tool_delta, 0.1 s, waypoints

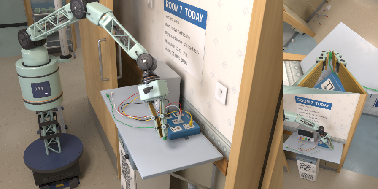R 86 789 1135, 20 82 -54, -80 45 40, 12. Camera 883, -1 46 89, 100 2 0

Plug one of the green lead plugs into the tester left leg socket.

R470491480490480528488
